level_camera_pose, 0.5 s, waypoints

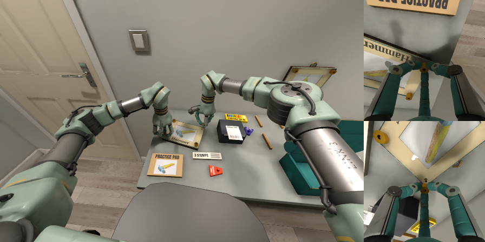R 120 460 482, 0 100 0, 5 0 100, 14, tips 0 -15 146, 13 7 146, -13 8 146. L -91 482 427, 0 100 0, -85 0 -53, 14, tips 0 15 145, 13 -7 146, -14 -7 145. Base. Camera 523, 0 67 74, 100 0 0
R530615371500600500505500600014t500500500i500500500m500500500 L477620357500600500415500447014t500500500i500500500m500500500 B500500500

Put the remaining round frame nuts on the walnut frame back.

R529618371500600500505500600000t501508496i488494494m509495495 L477621356500600500415500447000t501493498i491507495m510503496
